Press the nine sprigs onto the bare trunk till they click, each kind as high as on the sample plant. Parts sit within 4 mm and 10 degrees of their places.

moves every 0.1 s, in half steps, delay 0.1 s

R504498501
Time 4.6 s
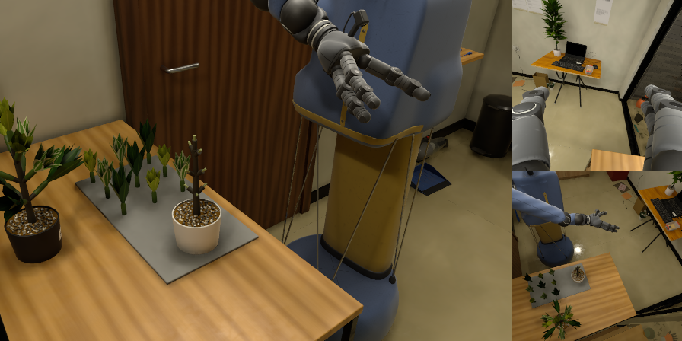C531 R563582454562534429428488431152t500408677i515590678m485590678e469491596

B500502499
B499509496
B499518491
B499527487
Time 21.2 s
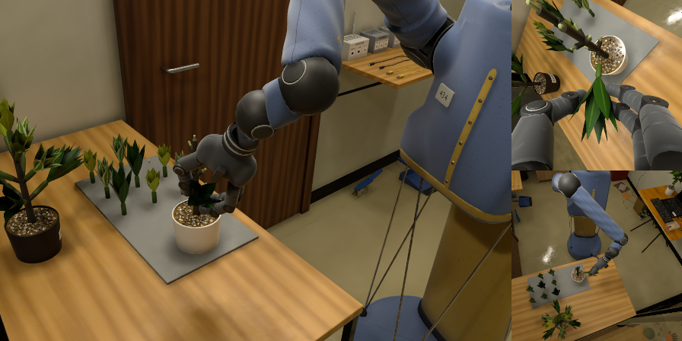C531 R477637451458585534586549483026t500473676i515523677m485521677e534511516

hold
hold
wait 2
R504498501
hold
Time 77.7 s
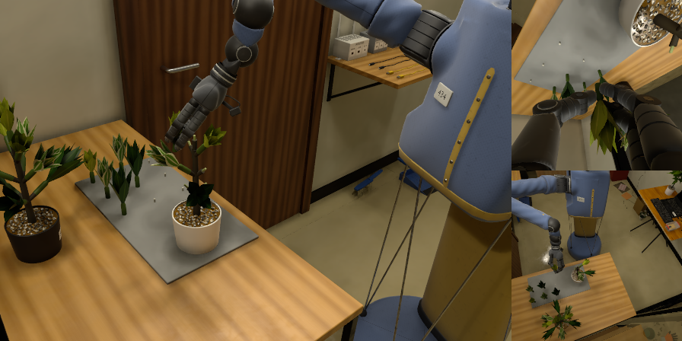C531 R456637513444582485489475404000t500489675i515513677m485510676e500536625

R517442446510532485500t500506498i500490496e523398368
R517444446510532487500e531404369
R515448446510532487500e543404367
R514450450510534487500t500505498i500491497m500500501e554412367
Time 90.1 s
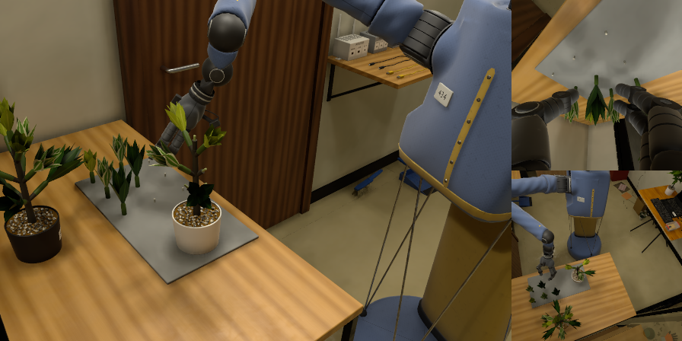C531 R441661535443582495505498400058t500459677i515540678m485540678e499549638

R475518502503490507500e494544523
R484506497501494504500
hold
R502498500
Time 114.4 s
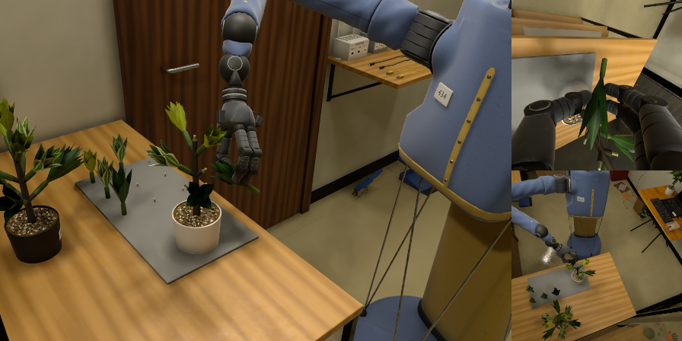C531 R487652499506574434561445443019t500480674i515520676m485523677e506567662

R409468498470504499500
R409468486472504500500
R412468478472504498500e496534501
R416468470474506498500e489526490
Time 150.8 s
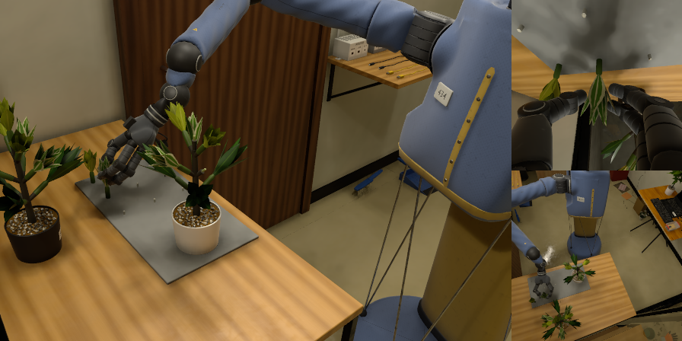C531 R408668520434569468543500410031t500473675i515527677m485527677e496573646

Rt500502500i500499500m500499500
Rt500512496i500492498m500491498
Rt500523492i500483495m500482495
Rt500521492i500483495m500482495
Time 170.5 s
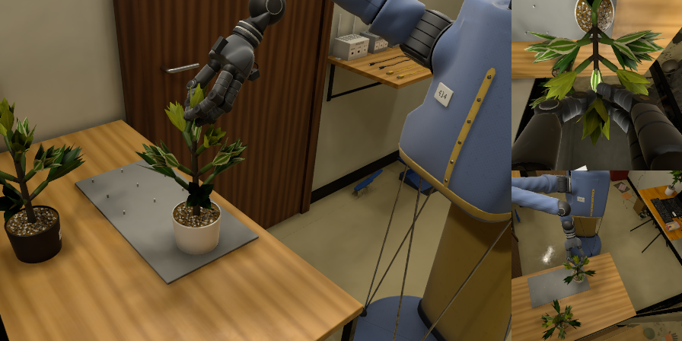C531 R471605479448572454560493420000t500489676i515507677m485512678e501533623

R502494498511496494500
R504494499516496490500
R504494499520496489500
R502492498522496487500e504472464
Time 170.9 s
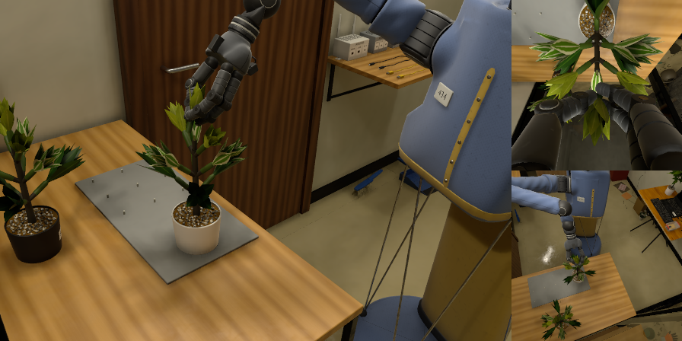C531 R472605479455581462563498422000t500489676i515507677m485512678e501530618

R500494498522496487500t500504499m500495498e513456457
R500494498522496487500t500503499e523444455
R502494498524496488500e528440450
R503494496522496487500t500503499m500494498e529440444
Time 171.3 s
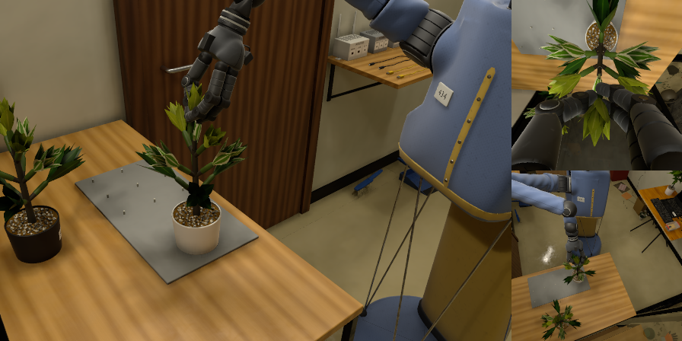C531 R471604479463589474565505424000t500489676i515507677m485512678e506517608

R503496496522496487500t500504498i500499499e530444442
R502496498520496487500t500502499i500501500m500495498e529450444
R502496498518498491500
R502496498513498494500i500501500
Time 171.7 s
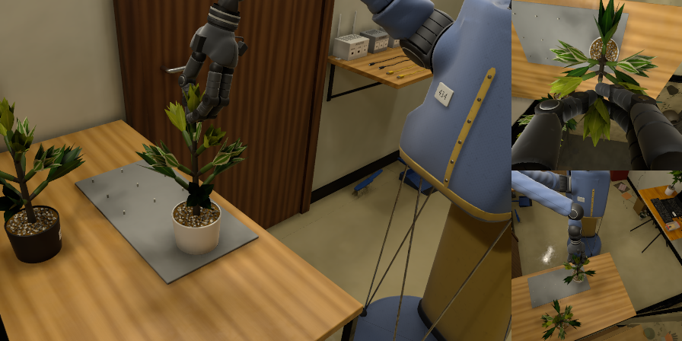C531 R472604479473596488568510427000t500489676i515507677m485512678e512506596

R502498498509498495500
R502498500505500497500
hold
hold
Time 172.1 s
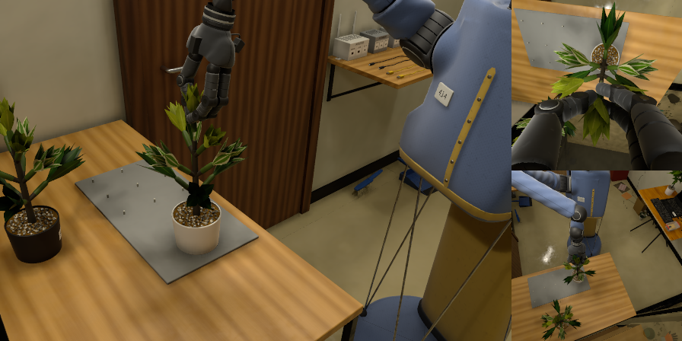C531 R471604479475596491568511428000t500489676i515507676m485512678e513506593

hold
R503496496
hold
R502500498
R504504501
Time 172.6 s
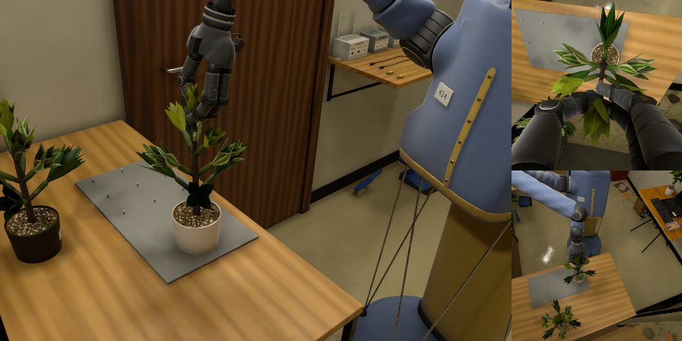C531 R471604479475596491568511428000t500489676i515507676m485512678e513506593

R504506501
R502506500
R502504498
R504504499
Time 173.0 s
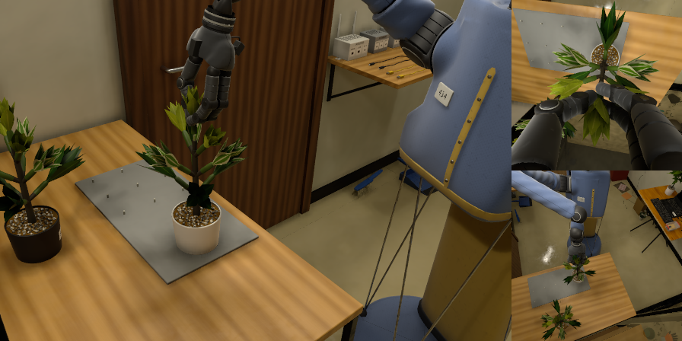C531 R471606480475596491568511428000t500489676i515507676m485512678e512507593

R504504499
R504504499
R502502498
R502502498
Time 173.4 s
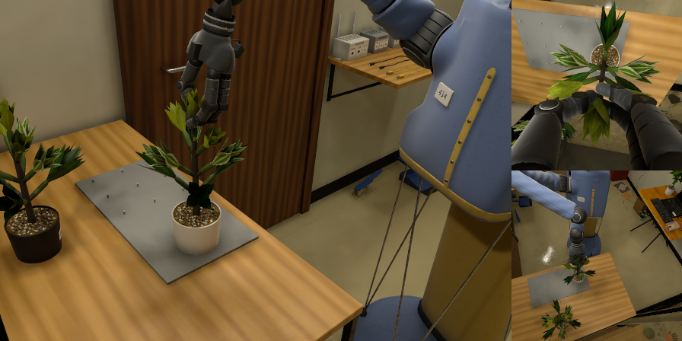C531 R472607479475596491568511428000t500489676i515507676m485512678e511507593

R504504499
R504506499
R502506500
R502506500e498504502
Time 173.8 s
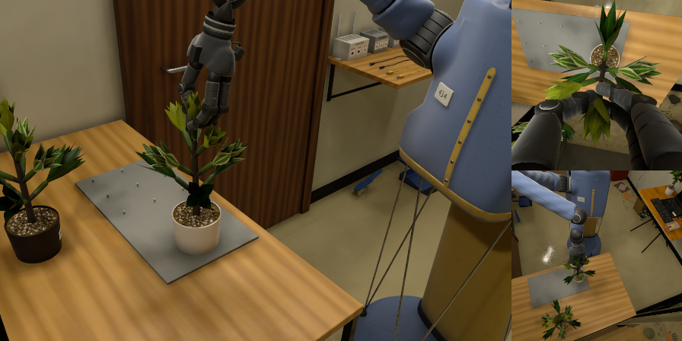C531 R471609479475596491568511428000t500489676i515507676m485512678e511508593

hold
hold
R502498498
hold
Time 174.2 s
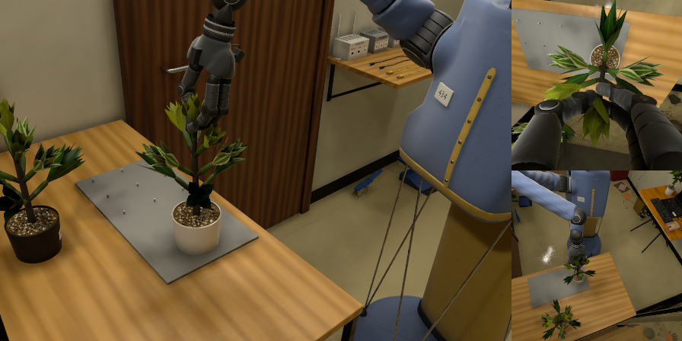C531 R471610480475596491568511428000t500489676i515507676m485512678e511508593

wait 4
Rt500501499m500498499
Rt500499500m500499500
Rt500498500i500502500m500502500
Rt500497500i500503500m500503500
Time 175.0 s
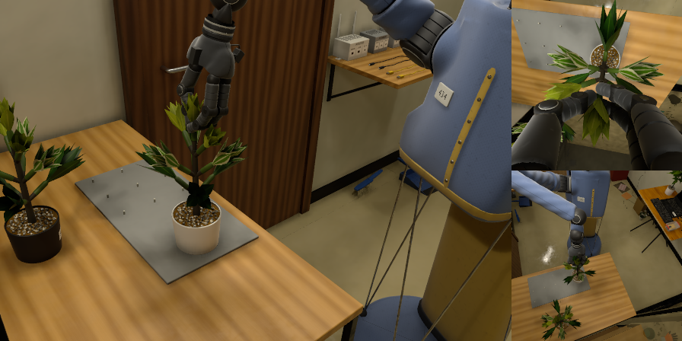C531 R471610480475596491568511428000t500488676i515508676m485512678e511508593

Rt500496500i500505500m500504500
Rt500493500i500508501m500508500
Rt500494500i500508501m500506500
Ri500506501m500503500
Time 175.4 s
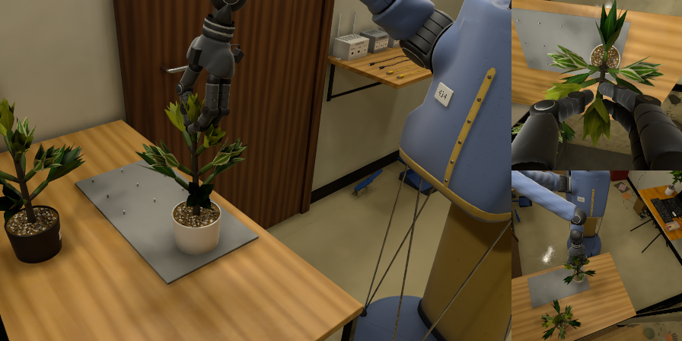C531 R471610480475596491568511428014t500481676i515515677m485519678e511508593

Rt500498500i500504501
hold
R504498499495500503500
R504498499491500507500
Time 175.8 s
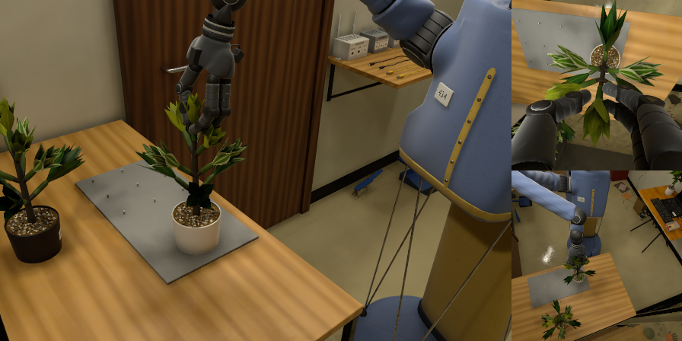C531 R471610480474596489568510428018t500479676i515519678m485520678e511508594

R504500501484502510500
R504502501480502513500
R506502501477502515500
R506502501475502516500
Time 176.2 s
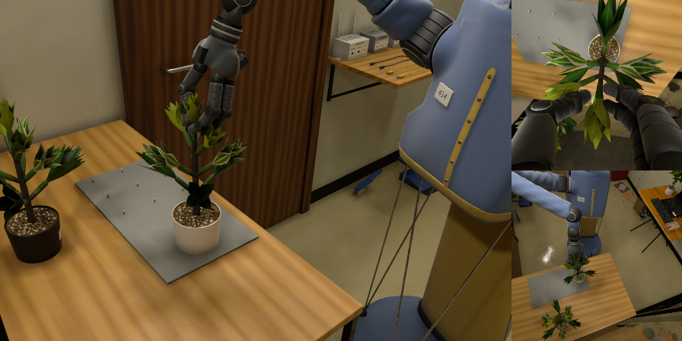C531 R471610480465591477566506426018t500479676i515519678m485520678e509512605

R506502499475502516500
R504502499475502516500
R504502499475502514500
R504504501477502515500e492532551
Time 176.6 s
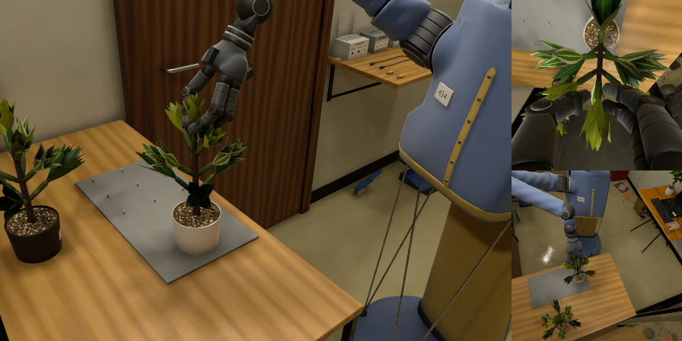C531 R471611479455580462565500424018t500479676i515519678m485520678e507518617

R504502501482502513500
R506500499487500508500
R504500499491500505500
R502498498495500503500
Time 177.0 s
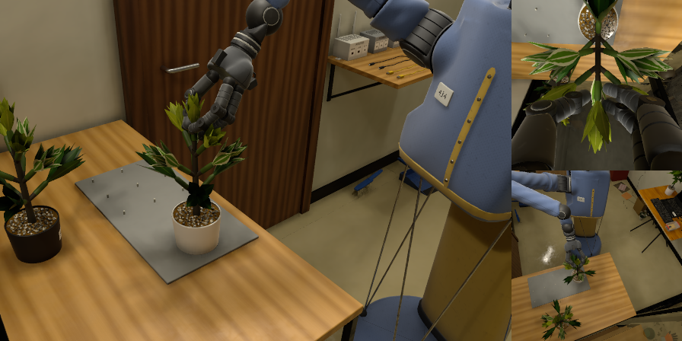C531 R472612479449572454564496423018t500479676i515519678m485520678e506522622

hold
hold
R504498499
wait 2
R502500498
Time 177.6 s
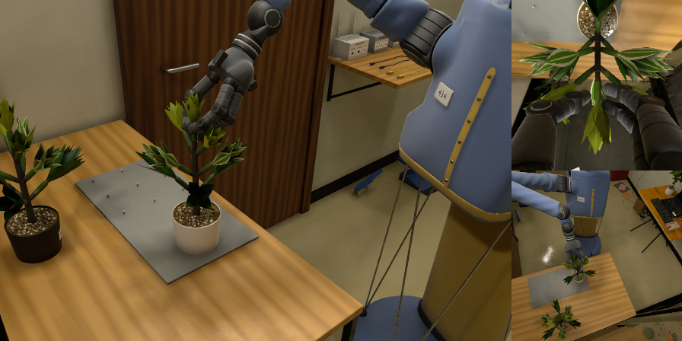C531 R472612479448572453564496423018t500479676i515519678m485520678e506522623

hold
hold
hold
Rt500504500i500495500m500496500
hold
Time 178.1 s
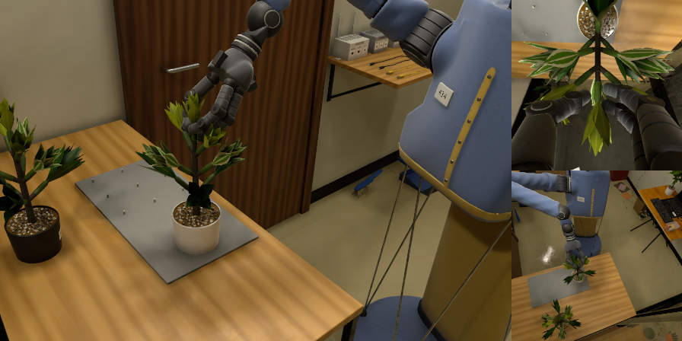C531 R472612479448572453564496423016t500480676i515518678m485519678e506523623

R502496500t500504500i500495500m500496500
Rt500504500i500495500m500496500
Rt500504500i500498500m500496500
Rt500504500i500500499m500496500
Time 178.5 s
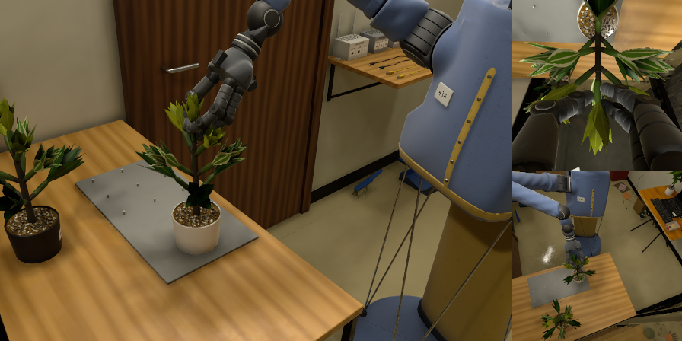C531 R471612479449572453564496423007t500485676i515514679m485514678e506523623

Rt500499500i500500499m500495500
Rm500495500
Rm500495500
Rt500507497i500495498m500497498
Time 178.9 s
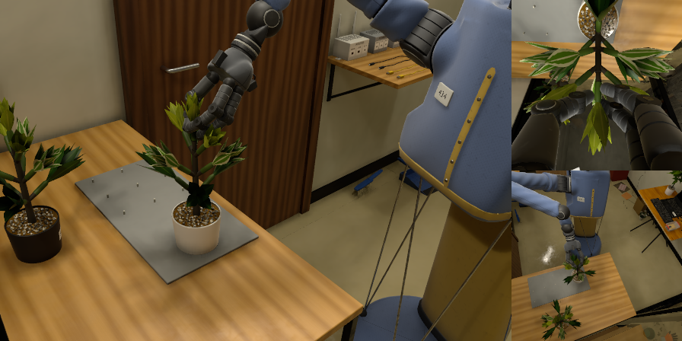C531 R471612479449572453564496423006t500484677i515515678m485509678e506523623

Rt500518492i500487495m500489494
Rt500527486i500479491m500482490
Rt500527486i500477489m500481490
Ri500476489
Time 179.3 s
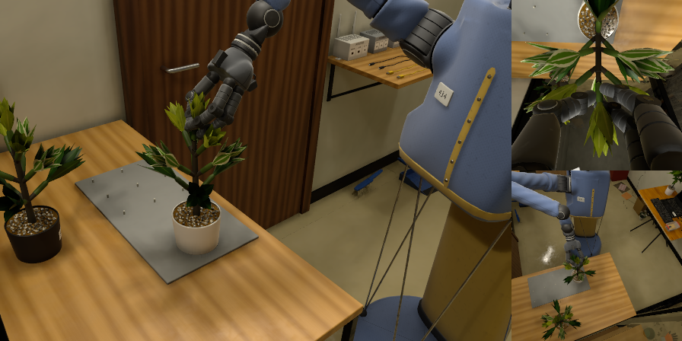C531 R471612480449572453564496423000t500489675i515514677m485505676e506523623

R503498496m500484492
hold
Rt500524487
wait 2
R503500496
R503504496
R502506498
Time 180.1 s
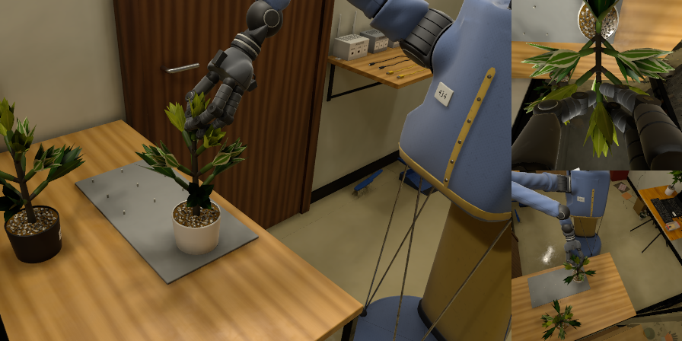C531 R471612479449572453564496423000t500490675i515514677m485505675e506523623

R502508498i500476489m500485493
R502512498
R502514498
R502516498
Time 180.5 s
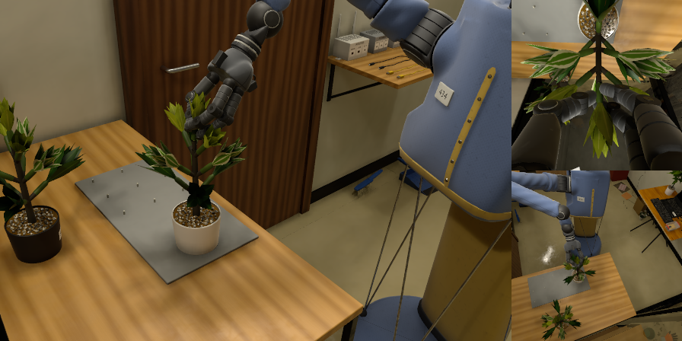C531 R471612479448572453564496423000t500490675i515514677m485504675e506523623

R500518498t500525486i500478490m500484492
hold
R503518496
hold
hold
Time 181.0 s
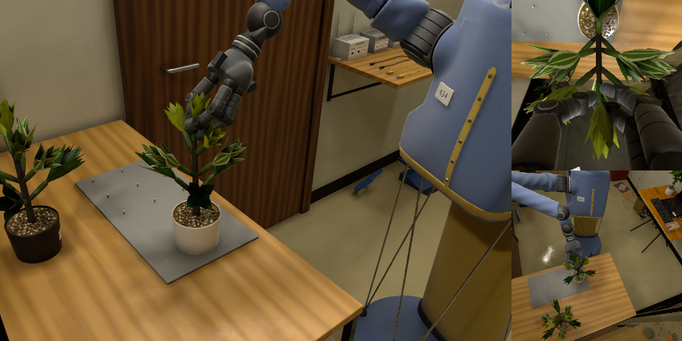C531 R471613480448572453564496423000t500490674i515514677m485504675e506524623

R502518498
R502520500
R502522500
R500522500
hold
R502522500
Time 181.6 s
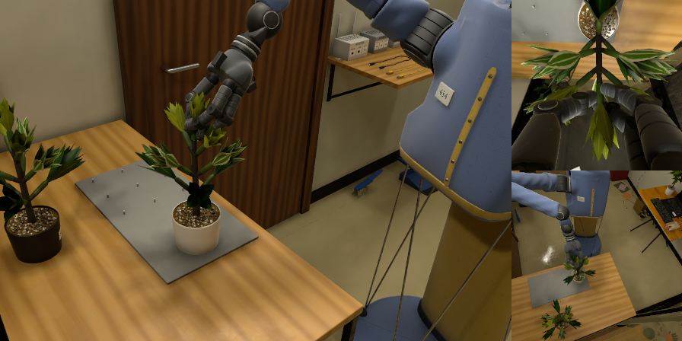C531 R471613480448572453564496423000t500491674i515515677m485504675e505524623

hold
hold
R500524498
R500526498
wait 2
R498522498507500495500e497500493
R498516498510500487500
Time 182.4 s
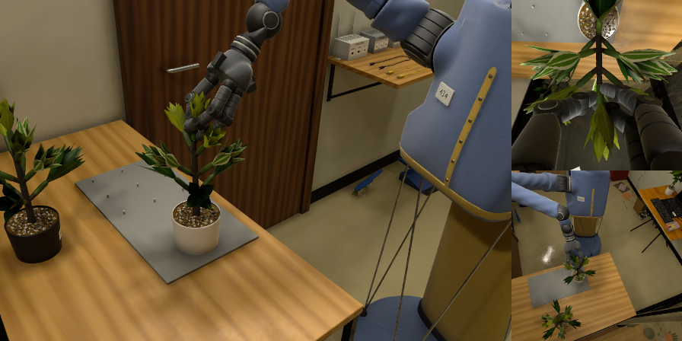C531 R471613480449572453564495423000t500491674i515515677m485503675e506524623

R496514497513500484500
R497514495513500484500
R497512495510500489500
R498512498505500495500
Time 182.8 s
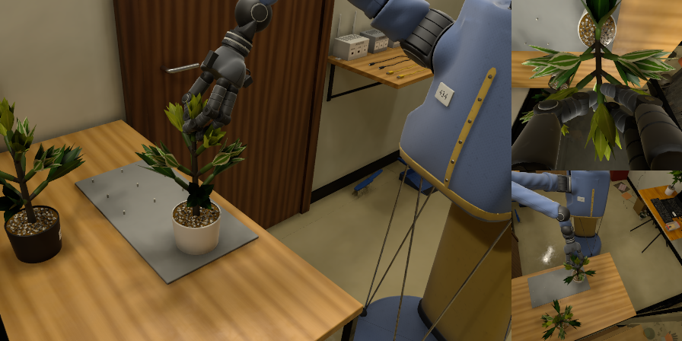C531 R470614479458581459564494423000t500491674i515515677m485503675e506522619

R500516498
R500518498
R500518498502500500500
R500518498
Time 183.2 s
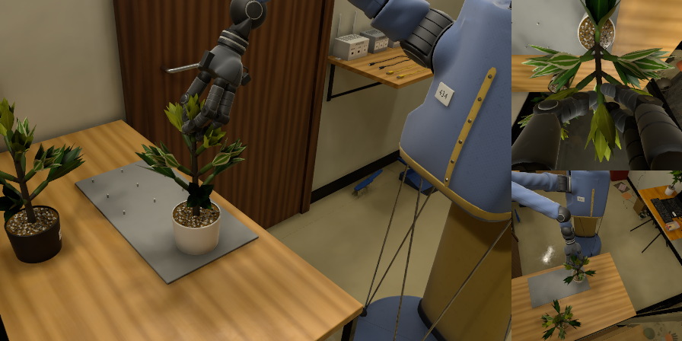C531 R470614479460582460564494423000t500491673i515515677m485503675e505522619

hold
hold
R502510500t500512495i500488496m500493497
R504502503t500499500i500499500m500499500
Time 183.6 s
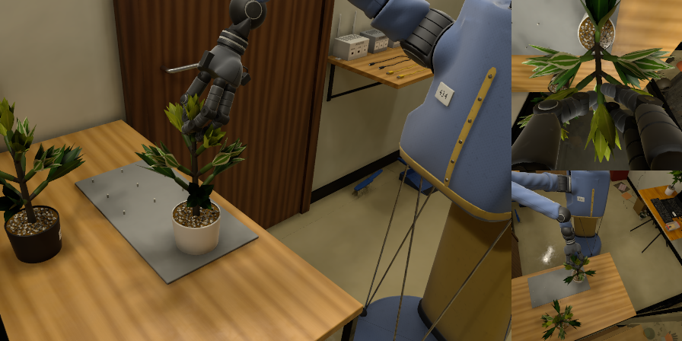C531 R470614479460582460564494423000t500491673i515516677m485504675e506522619

Rt500499500i500501500m500501500
Rt500497500i500502500m500502500
R504502501t500497500i500503500m500504500
Rt500493501i500505500m500512501
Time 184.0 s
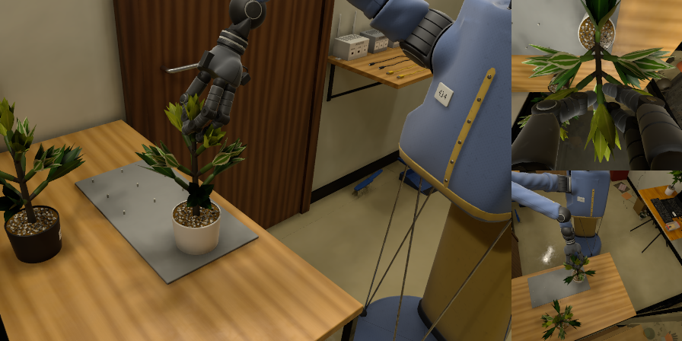C531 R470614479460582460564494423001t500489674i515519677m485505675e506522619

Rt500489502i500506500m500517502
Rt500487502i500503500m500517502
Rt500488503i500502501m500508502
Rt500489503i500503502m500501501
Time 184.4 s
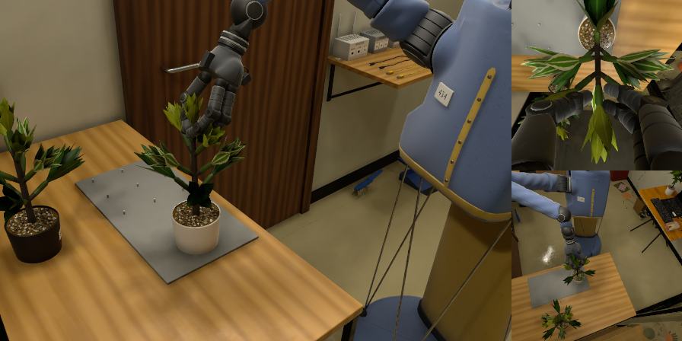C531 R470614479459582460564494423019t500480675i515520677m485522677e506522619

Rt500490503i500504502
hold
Ri500505501
Ri500506502
R509496506i500507502
R522486514t500492502i500509502m500503501e510492516
